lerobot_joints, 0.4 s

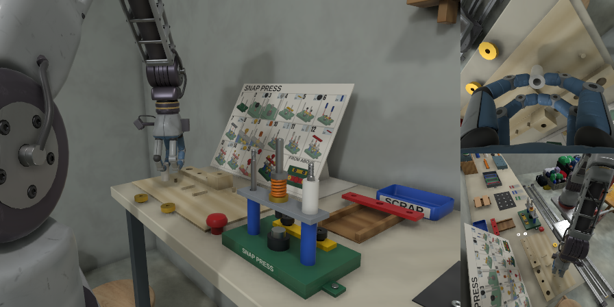R joints -49 39 96 0 46 0, 687 444 873, 0 0 -100, 66 75 0, 15, tips 18 -15 130, 18 16 130, -18 6 130, -18 -5 130. Torso joints 374. Camera 325 -316 1104, 57 79 -22, 81 -59 -2
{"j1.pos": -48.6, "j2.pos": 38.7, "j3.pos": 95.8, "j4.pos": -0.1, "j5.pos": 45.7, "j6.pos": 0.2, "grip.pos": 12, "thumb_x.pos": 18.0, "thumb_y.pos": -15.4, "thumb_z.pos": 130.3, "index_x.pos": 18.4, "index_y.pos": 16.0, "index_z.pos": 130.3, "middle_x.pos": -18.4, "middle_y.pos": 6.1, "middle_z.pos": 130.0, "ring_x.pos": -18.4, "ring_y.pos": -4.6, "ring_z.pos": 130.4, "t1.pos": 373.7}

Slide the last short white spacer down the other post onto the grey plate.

{"j1.pos": -42.8, "j2.pos": 28.3, "j3.pos": 105.8, "j4.pos": -0.1, "j5.pos": 46.3, "j6.pos": -19.3, "grip.pos": 1, "thumb_x.pos": 18.1, "thumb_y.pos": -8.7, "thumb_z.pos": 126.6, "index_x.pos": 18.4, "index_y.pos": 4.8, "index_z.pos": 124.5, "middle_x.pos": -18.4, "middle_y.pos": -3.7, "middle_z.pos": 124.2, "ring_x.pos": -18.4, "ring_y.pos": 5.7, "ring_z.pos": 123.5, "t1.pos": 373.7}
